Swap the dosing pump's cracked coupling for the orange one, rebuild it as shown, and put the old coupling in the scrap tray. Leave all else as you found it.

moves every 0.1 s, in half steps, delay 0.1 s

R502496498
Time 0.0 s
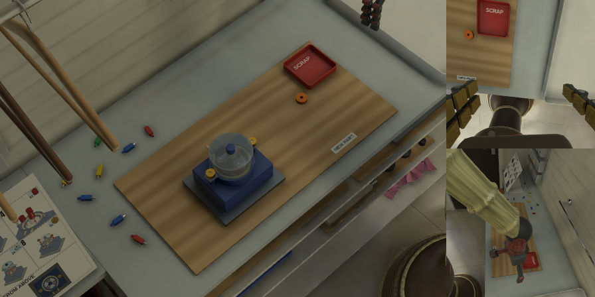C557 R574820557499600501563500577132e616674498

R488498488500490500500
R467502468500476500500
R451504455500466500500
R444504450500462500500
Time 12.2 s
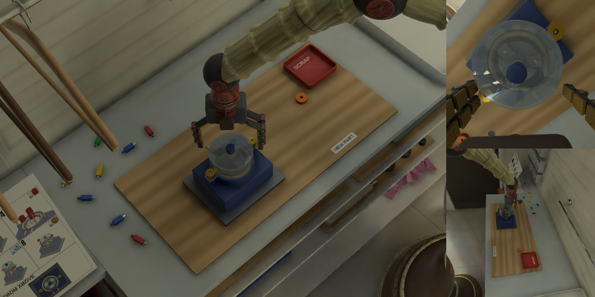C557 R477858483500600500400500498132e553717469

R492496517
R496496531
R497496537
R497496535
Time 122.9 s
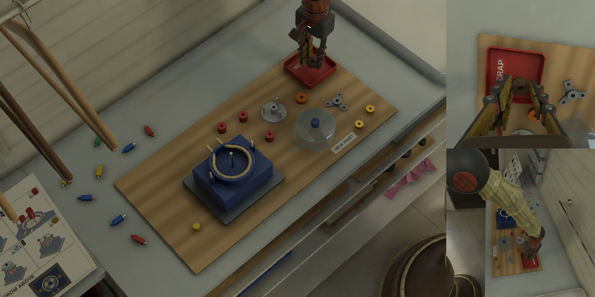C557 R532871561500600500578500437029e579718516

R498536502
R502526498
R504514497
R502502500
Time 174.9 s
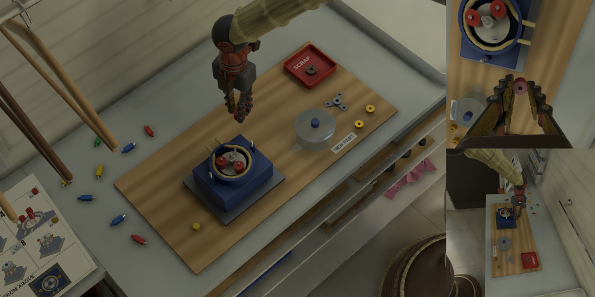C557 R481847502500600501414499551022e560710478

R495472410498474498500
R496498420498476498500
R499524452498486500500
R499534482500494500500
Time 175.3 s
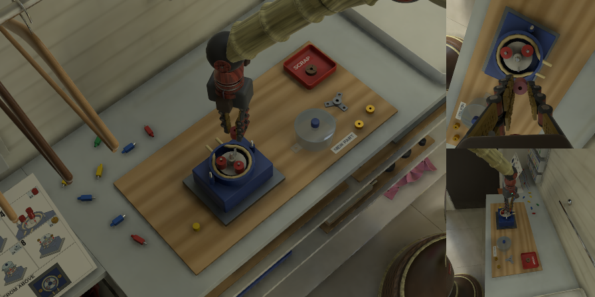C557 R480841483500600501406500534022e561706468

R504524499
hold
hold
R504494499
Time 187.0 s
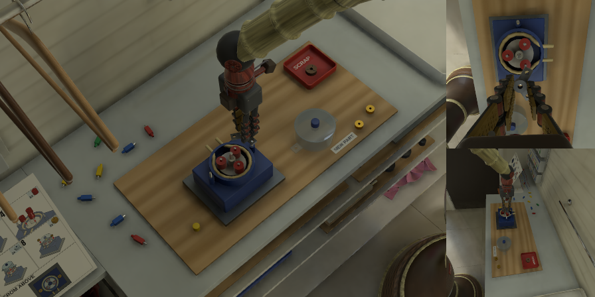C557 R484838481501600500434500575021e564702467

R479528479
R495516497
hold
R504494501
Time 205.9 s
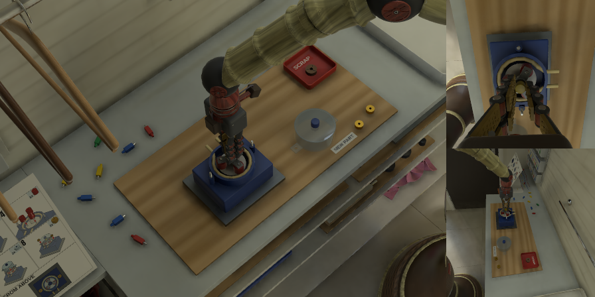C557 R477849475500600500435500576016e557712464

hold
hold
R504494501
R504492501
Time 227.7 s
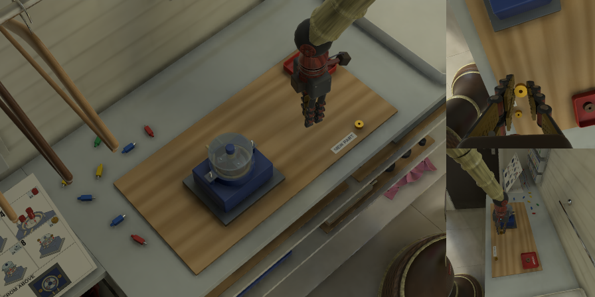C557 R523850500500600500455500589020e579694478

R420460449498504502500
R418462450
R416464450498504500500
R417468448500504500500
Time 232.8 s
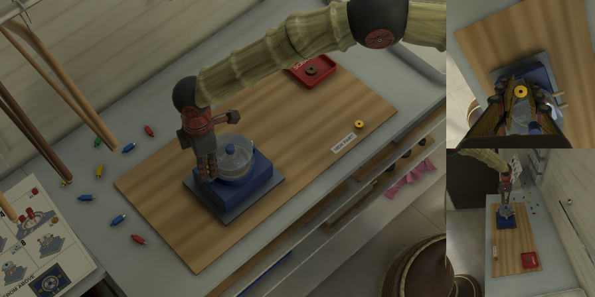C557 R463850463500600499463501593020e550721458

R502504500
hold
R502504502
R504504501
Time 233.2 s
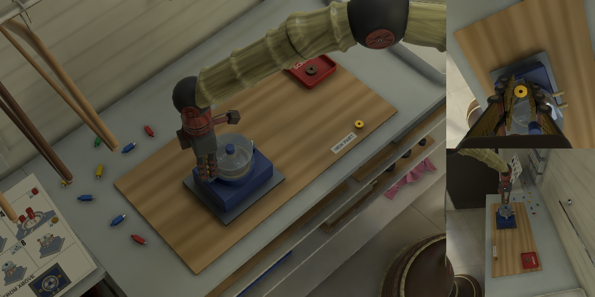C557 R463850463500600500463500593020e550721458

R506504499
R504504497
hold
hold
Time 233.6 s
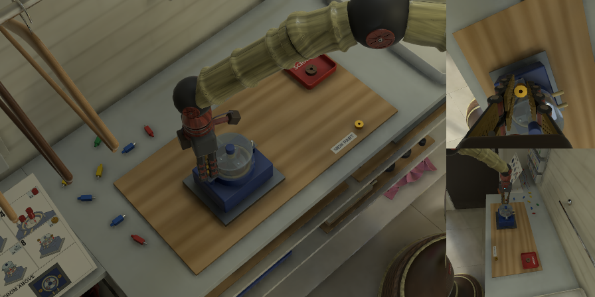C557 R463850463500600500463500593020e550721458

R502502498
hold
R500502500
R502504502
R505504503
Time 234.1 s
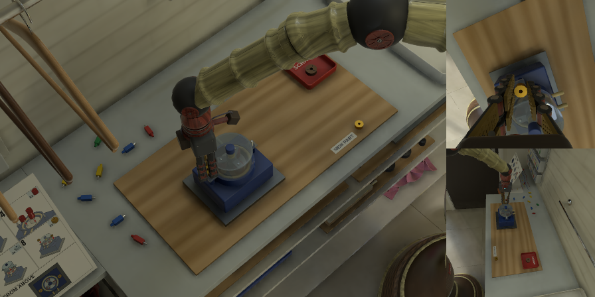C557 R462850463500600500463500593020e550721458

R509502505
R509504505
R511504504
R511504504
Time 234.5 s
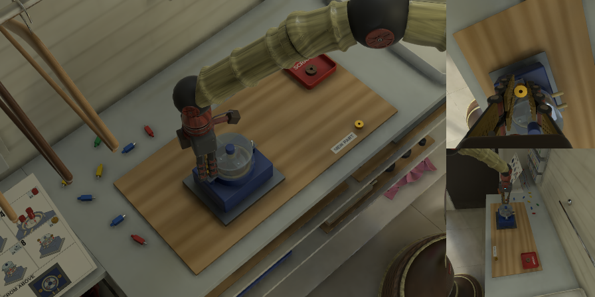C557 R463850464499600499463500593020e550721458

R512504502
R512504498
R512504496
R509504495
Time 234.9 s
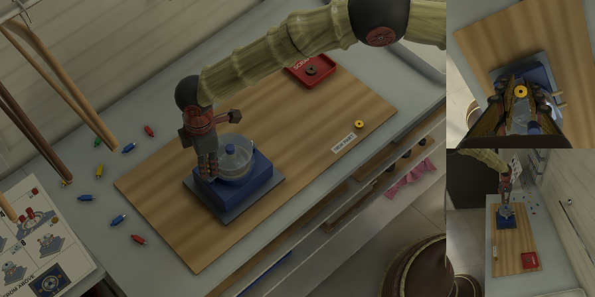C557 R463850464499600499463500593020e551720458

R507506493
R507506491
R504500499
R504498501500500500500
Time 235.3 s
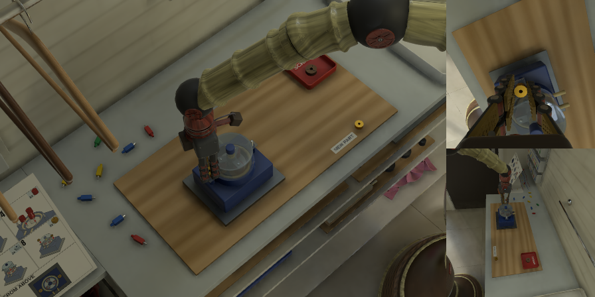C557 R464851463499600500463500593020e551720458

R504500501
R504502501
R504506501
R504508501
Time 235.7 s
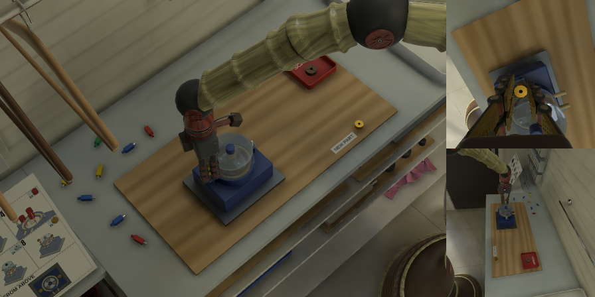C557 R464852463499600500462500593020e550721458

R504506499
R504508499502500500500
R504510499
hold
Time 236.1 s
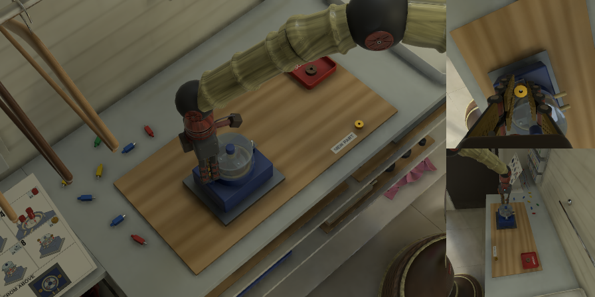C557 R464852463499600500463499593020e550722458

hold
R506510501500500498500
hold
R502496500500500500500
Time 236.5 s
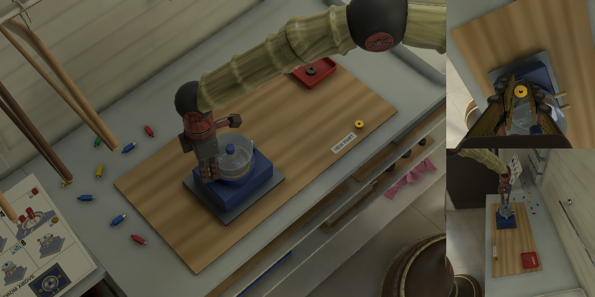C557 R463852463500600501463499593020e549723458

hold
hold
hold
hold
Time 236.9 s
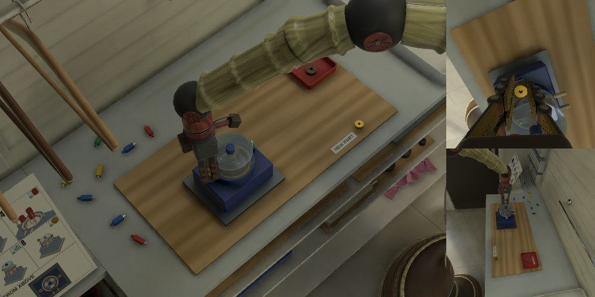C557 R463852463501600501463499593020e549722458

hold
R502500500
R502504500
R502506500
R502496500
hold
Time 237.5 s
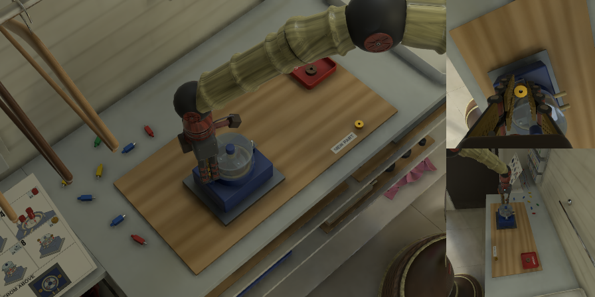C557 R463852463501600501463499593020e549723457

hold
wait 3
R502488500
R502480500
R502472500
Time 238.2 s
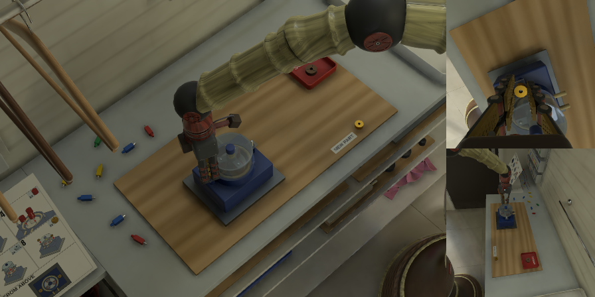C557 R463852463501600501463499593020e550722457

R502466500
R502466500
hold
hold
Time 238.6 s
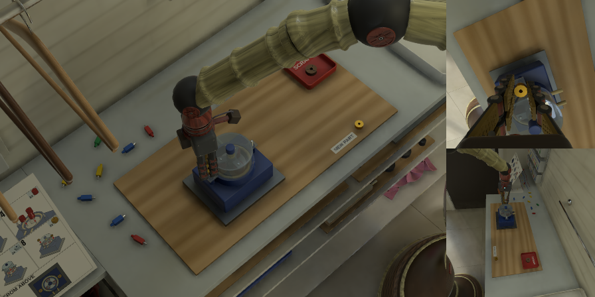C557 R463847463500600501463499593020e551719457

hold
hold
hold
R506492501
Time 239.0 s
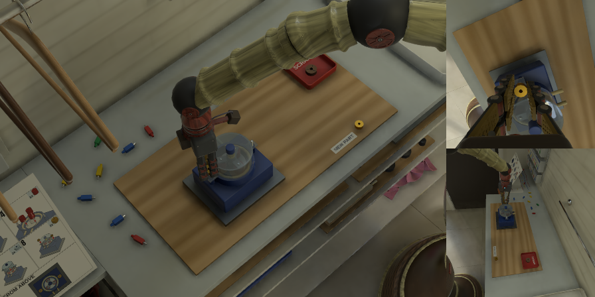C557 R463849463500600501463499593020e551720457

R508492501
hold
hold
hold
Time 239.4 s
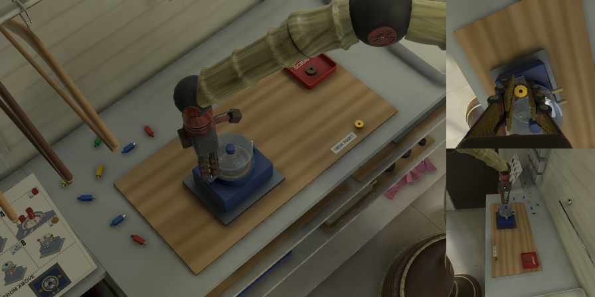C557 R464848463500600501463499593020e551719457

R502498500
R500502500
R500504500
R500506500
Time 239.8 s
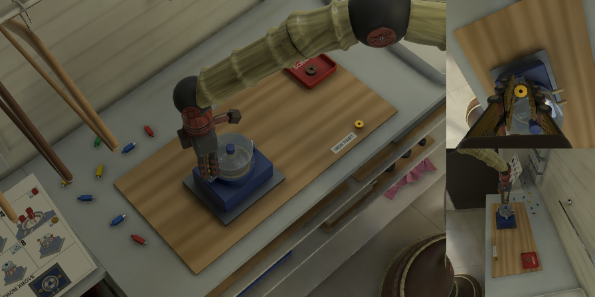C557 R463849463500600501463499593020e551719457

R500504500
R504496499
hold
hold
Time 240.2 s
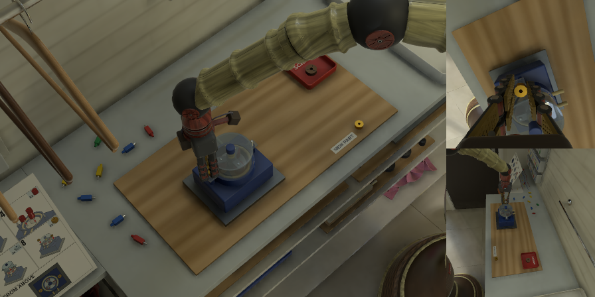C557 R463850463501600501463499593020e550721457

R502494502
hold
hold
hold
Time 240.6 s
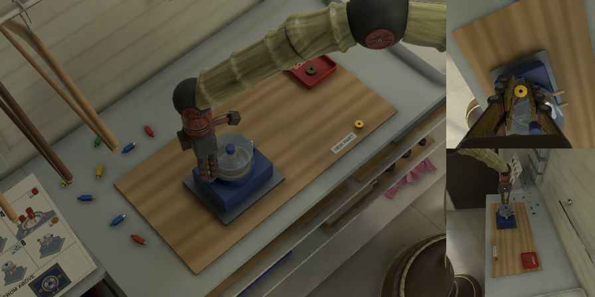C557 R463850463500600501463499593020e550720458

R502498500
R502502500
R502504500
R502504500
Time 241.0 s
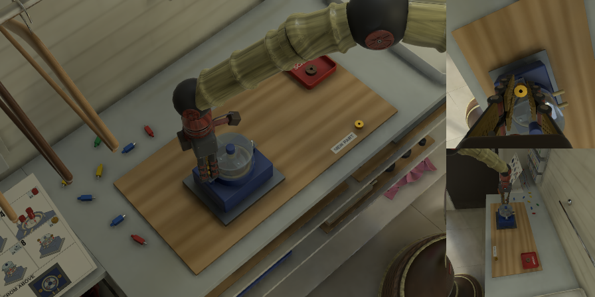C557 R463850463501600501463499593020e550721458

R502504502
R502504502
R502504502
R502502500
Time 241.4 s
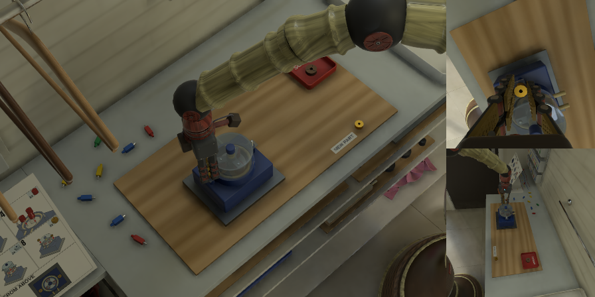C557 R463852463501600501463500593020e550722458

R500502500
R500504500
hold
hold
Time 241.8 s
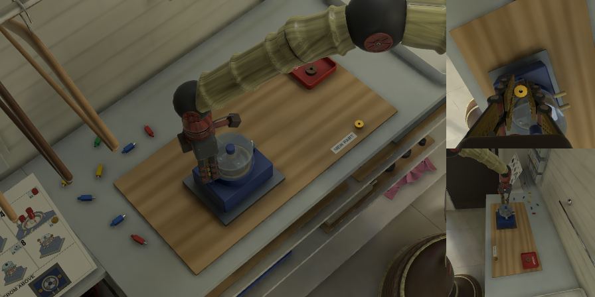C557 R463852463501600501463500593020e549723458

R502504502
R504504501
R506502501
hold
hold
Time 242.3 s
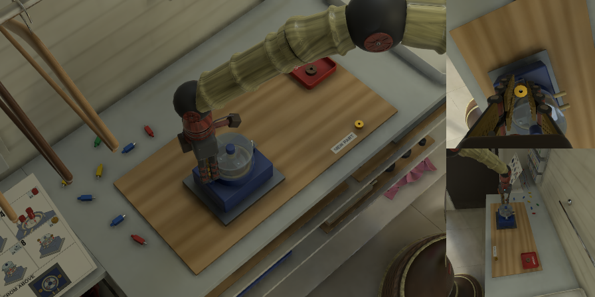C557 R463852463501600501463499593020e549722458

R506504499
R504504501
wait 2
R507504503
hold
R508504501
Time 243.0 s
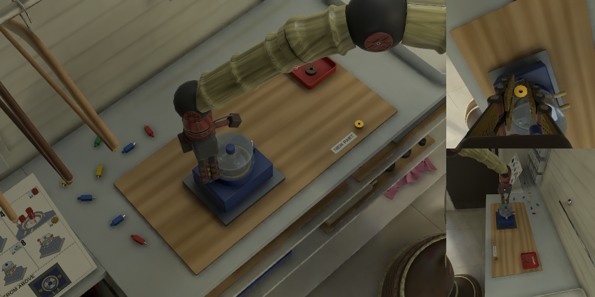C557 R463852463500600501463500593020e549722458

R508504499
R506506499
hold
R506504497
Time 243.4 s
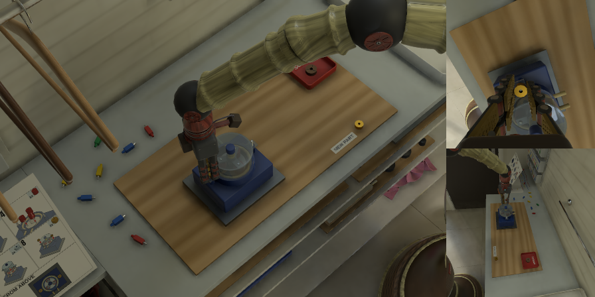C557 R463852463500600501463499593020e550722458

hold
R504506497
R502506500
hold
R500504500
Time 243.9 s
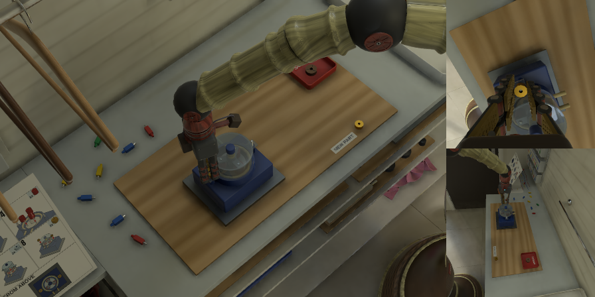C557 R463852463501600501463499593020e549722457

R500504502
hold
R501504504
R503502506
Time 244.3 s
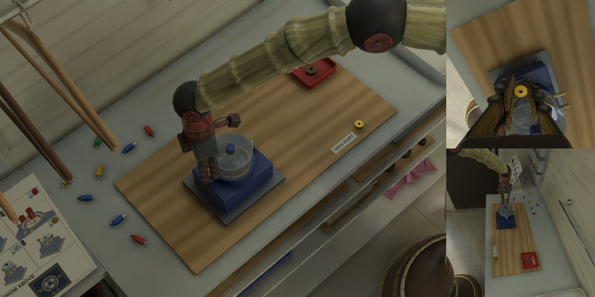C557 R463852463501600501463500593020e549723458

hold
hold
R505502505
R507502507
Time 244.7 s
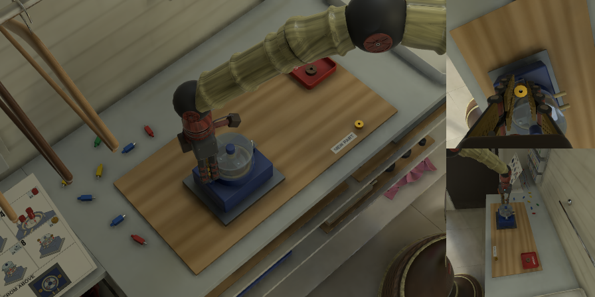C557 R463852463501600501463500593020e549723458

R509502505
hold
R510504502
hold
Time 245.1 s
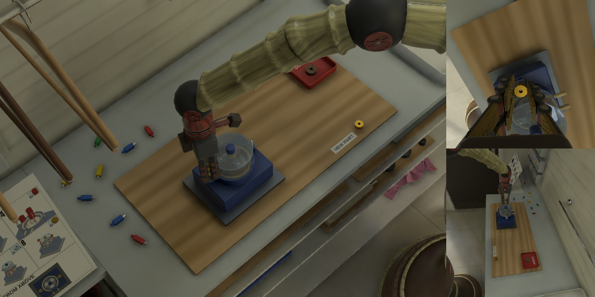C557 R463852463500600500463500593020e550722458

R512504502
R512504500
R512506498
R510506497
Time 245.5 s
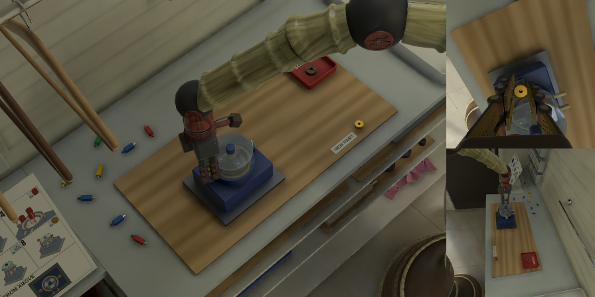C557 R463852463499600500463499593020e550721458

hold
R509506495
hold
R505506493
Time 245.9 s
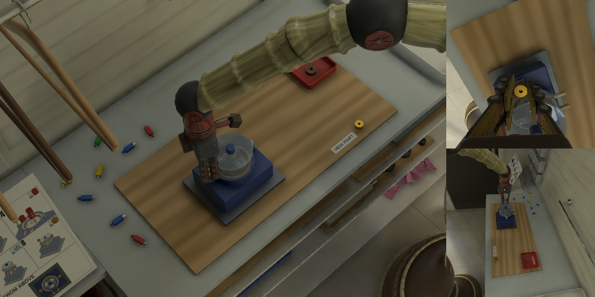C557 R463852463500600501463499593020e550721457

hold
R503508493
R501506494
R499506494
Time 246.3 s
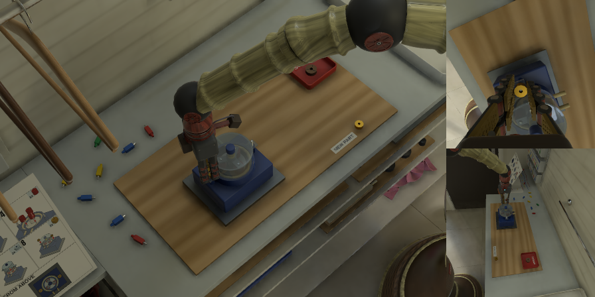C557 R463852463500600502463499593020e549722457

hold
R499504496
R502504500
R504504501
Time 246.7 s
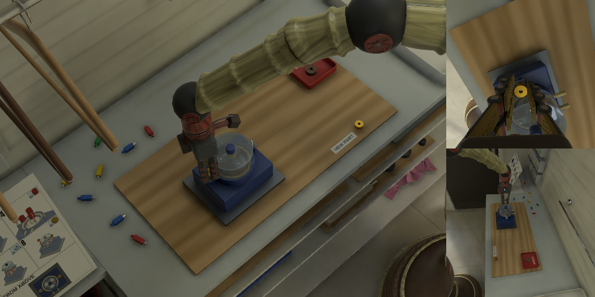C557 R463852463501600502462499593020e549723457

R507502503
R509502505
R511502504
R511502504500498500500
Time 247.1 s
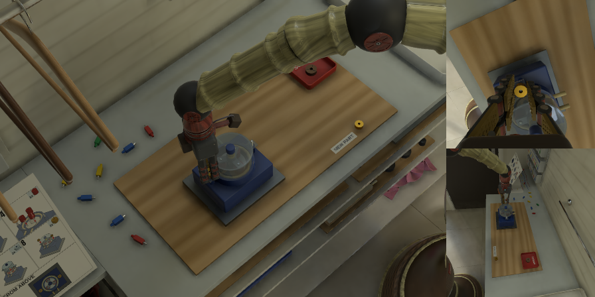C557 R463852463500600501463499593020e549722458

R511504504500498500500
R510504502
R511504504
R511506506
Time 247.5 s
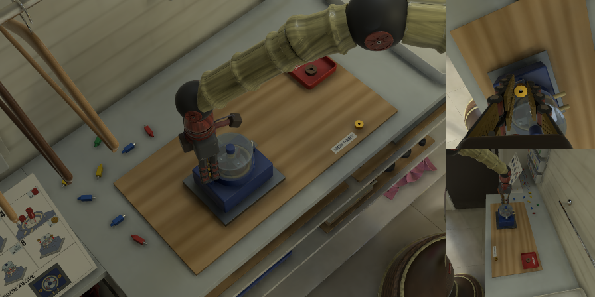C557 R463852463499600500462499592020e550721458

R511506508
R512506510
R511506508
R504496501500500500500
hold
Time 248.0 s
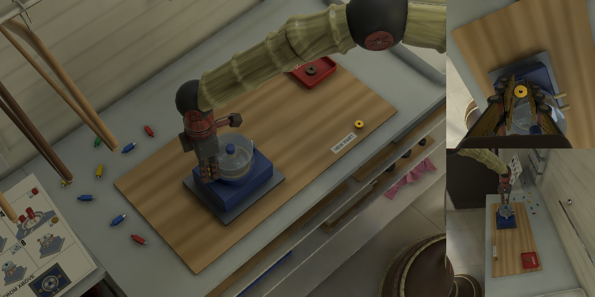C557 R463852463499600500462500592020e550721458

hold
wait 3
R505498503
R505504503
R505506503
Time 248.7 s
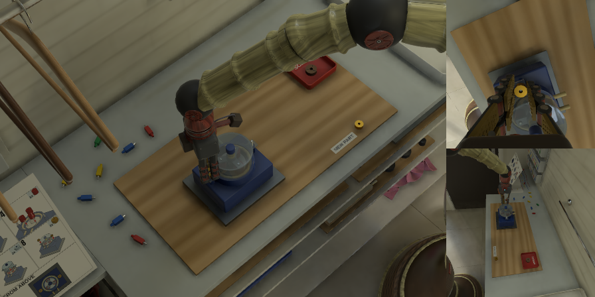C557 R463852463499600500462500593020e550721458

R502496500
hold
hold
R504496501
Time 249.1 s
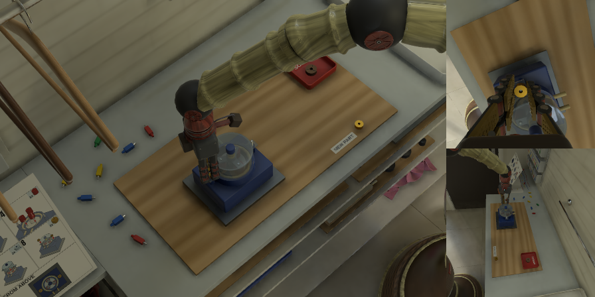C557 R463852463499600500462500593020e550722458

hold
hold
R504488501
R504480501
R504472501
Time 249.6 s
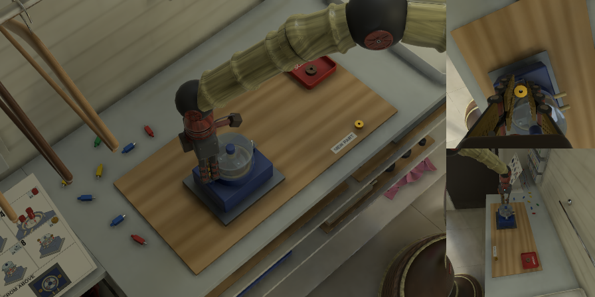C557 R463852463499600500462500592020e550721458

R504466501
hold
R504490499
hold
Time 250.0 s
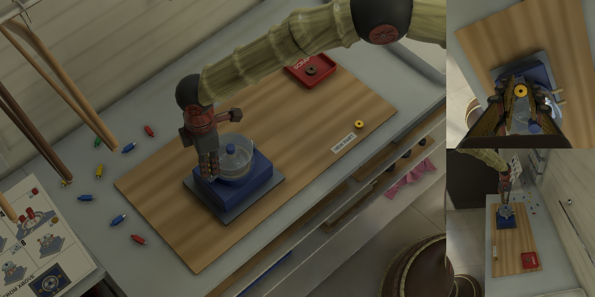C557 R464848464499600500462500592020e551718458

hold
hold
hold
R504496501
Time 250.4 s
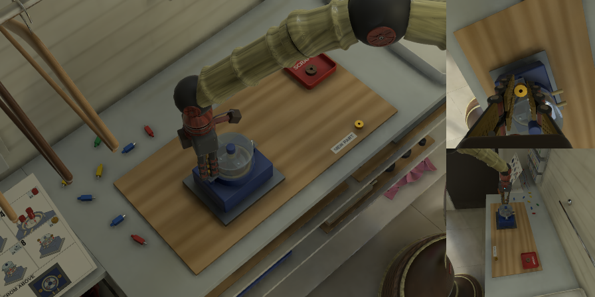C557 R463849463499600500462500592020e551719458

R500500500
R500504500
R500506500
R504496499
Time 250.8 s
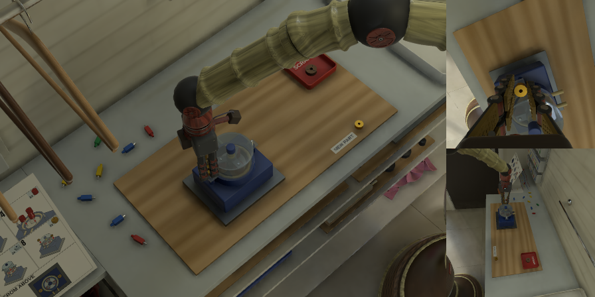C557 R463849463500600500462500592020e551720458

R502496500
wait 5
R502498502
R502500502
R502502502
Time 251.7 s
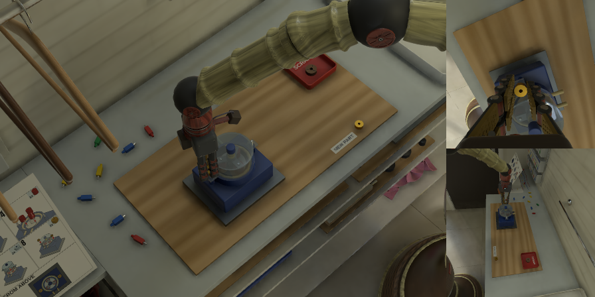C557 R463849463500600500462500592020e550720458

hold
R502504500
R502504502
hold
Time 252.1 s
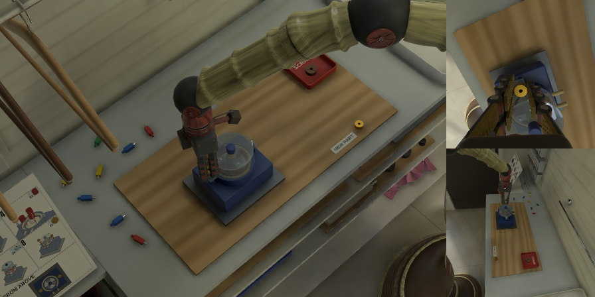C557 R463849463500600500462500593020e550720458

hold
hold
R504502501
hold
